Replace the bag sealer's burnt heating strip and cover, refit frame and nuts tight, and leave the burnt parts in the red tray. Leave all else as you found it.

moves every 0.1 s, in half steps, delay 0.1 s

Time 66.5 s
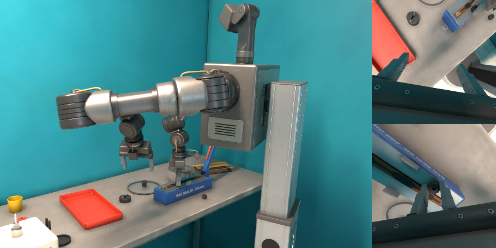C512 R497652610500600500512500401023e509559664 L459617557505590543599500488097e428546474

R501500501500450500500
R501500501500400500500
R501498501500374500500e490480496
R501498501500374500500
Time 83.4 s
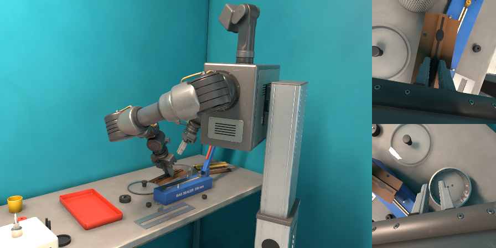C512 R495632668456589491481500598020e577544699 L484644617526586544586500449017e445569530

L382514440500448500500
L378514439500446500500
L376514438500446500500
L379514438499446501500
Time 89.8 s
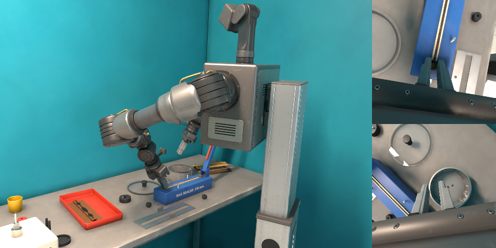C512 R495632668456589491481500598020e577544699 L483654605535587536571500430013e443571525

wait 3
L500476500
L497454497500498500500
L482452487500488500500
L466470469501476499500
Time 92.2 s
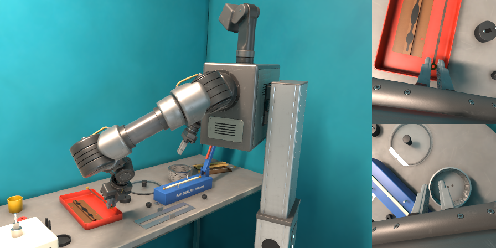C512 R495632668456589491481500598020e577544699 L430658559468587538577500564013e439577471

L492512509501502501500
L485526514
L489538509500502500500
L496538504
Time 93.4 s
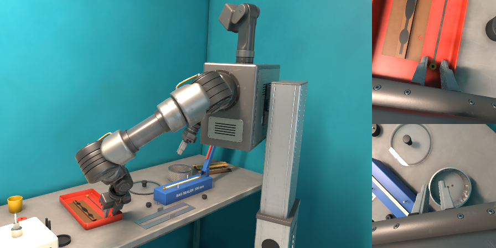C512 R495632668456589491481500598020e577544699 L428669561468586539578500563026e442583474

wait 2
R511512521501498499500 L500480500
R524526543503494494500 L500462500
R544542568502490489500 L500450500
R560550580503486484500 L504452501500504500540
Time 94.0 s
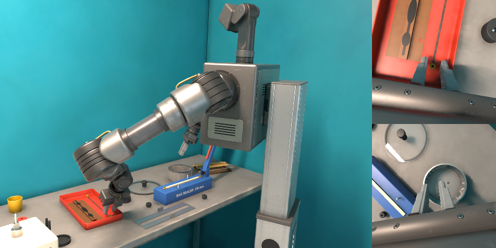C512 R498636673459591491478500598020e579544699 L428664561468586539578500563026e441581473

R581556580506482481500 L513456504500512500540
R595556571507482480500 L527462508499522499540
R603552562507482480500 L545468513499532499540
R604548561506482481500 L555470514497540497537
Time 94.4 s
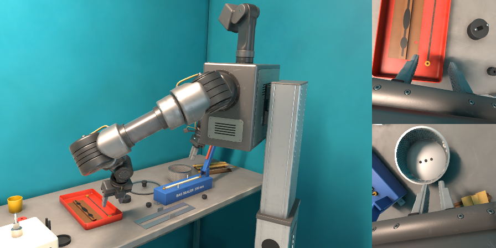C512 R518648690474596490465500594020e586545698 L434655562474587543586500551067e438576472

R598548561508482483500 L562474515496546499500
R587546562508486485500 L563476519496550499500
R564540546506490490500 L566480519496552499500
R543532530504494493500 L568480517496554499500
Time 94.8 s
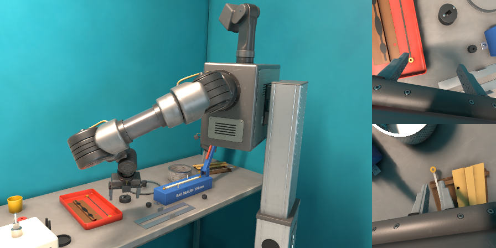C512 R534656701484598492456500590020e590546698 L445650565488588546597501524097e436573474

R519518514 L575478516496556499500
L579476517496558499500e484478542
Re496496502 L572480516496548499500e487482542
L556486512499532499500e492488536
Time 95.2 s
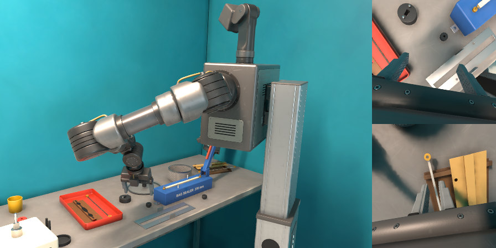C512 R538660703486599493455500589020e590547698 L460646569506589545599501485097e434569480

L530492505499516499500e497494519
hold
L500498500
hold
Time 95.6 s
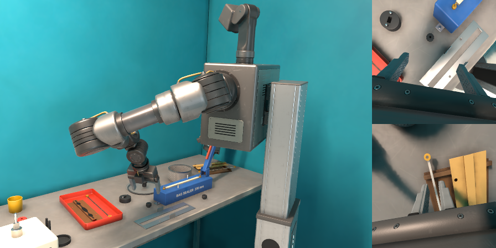C512 R538660704486599493455500589020e590546698 L465645570511590543597500475097e433568485

hold
R509514502
R516528503
R511536502
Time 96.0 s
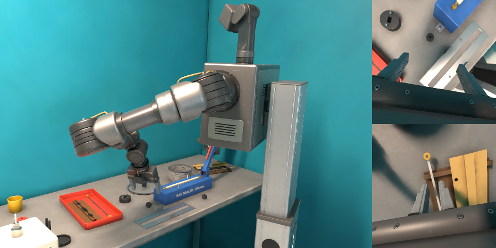C512 R539661704486599493455500589020e590547698 L465645570511590543597500475097e433568485

R504534501
R500524500
R500514500500500500480
hold
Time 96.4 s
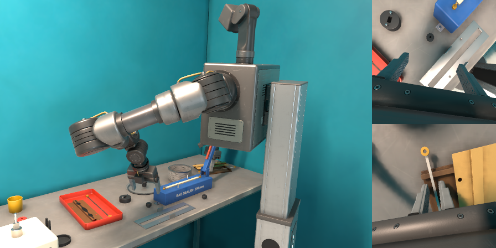C512 R540667704486599493455500589020e588550697 L465645570511590543597500475097e433568485

hold
hold
hold
hold
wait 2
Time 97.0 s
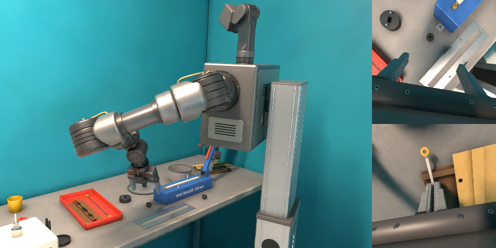C512 R540668704486599493455500589004e587551697 L465645570511590543597500475097e433568485

R500488500
R499472499
R488448495500498500500
R475432489500496500500
R451426477500494500500
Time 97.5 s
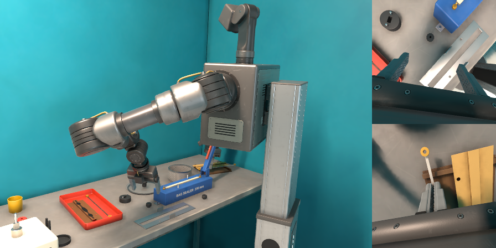C512 R539662704486599493454500589004e590548698 L465645570511590543597500475097e433568485

R426428466500492500500
R408436456499492499500
R401446449499492499500e427486507
R409458437500490500500
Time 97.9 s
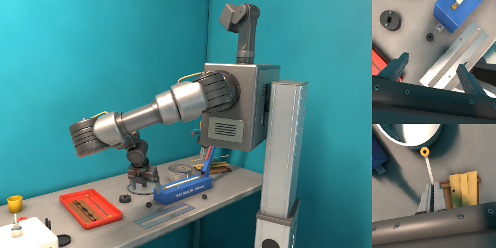C512 R526648698486599492450500587004e585543699 L465645570511590543597500475097e433568485

R416466423500490500500
R428474406500490500500
R433478395500490500500
R444486386500488500500
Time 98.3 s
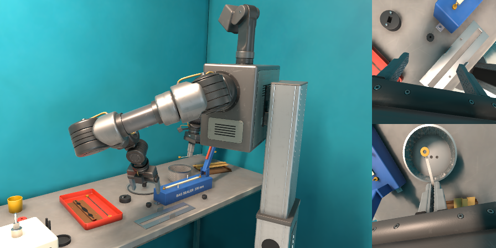C512 R508641683487599491445500583004e570542699 L465645570511590543597500475097e433568485

R449490380499488499500
R459496375499488499500e408508477
R464498375500490500500
R469502373500490500500
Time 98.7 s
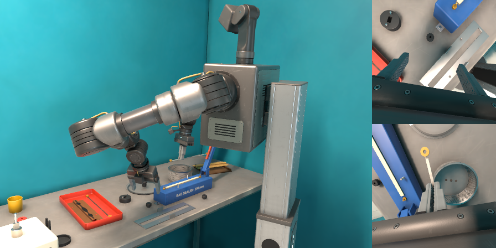C512 R498638659488599490438500578004e552544696 L465645570511590543597500475097e433568485

R474508373500490500500
R483514378500490500500
R493522384499492501500
R508534395500492500500e428538446
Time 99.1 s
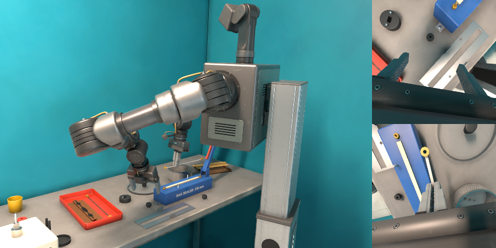C512 R492640633489599490433500574004e533549687 L465645570511590543597500475097e433568485

R519542410500494500500
R518544438500496500500
R512540465500496500500
R506526487
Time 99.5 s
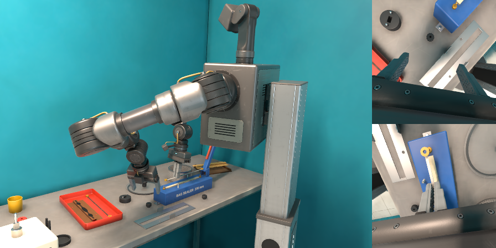C512 R495648615489599489429500571004e521558676 L465645570511590543597500475097e433568485

hold
hold
hold
hold
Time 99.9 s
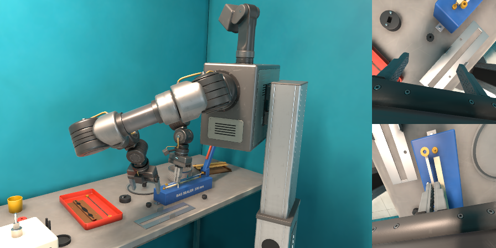C512 R496651613489599489429500570004e520561675 L465645570511590543597500475097e433568485

R488502511499502501500
R477506520
R483504517
R493502507
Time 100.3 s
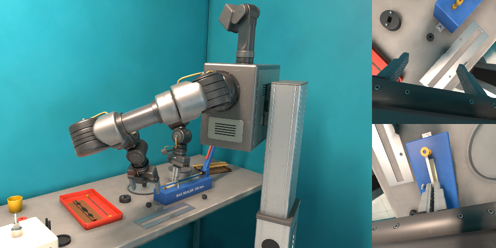C512 R493652615489599489429500571004e522560676 L465645570511590543597500475097e433568485

hold
hold
hold
R501502499
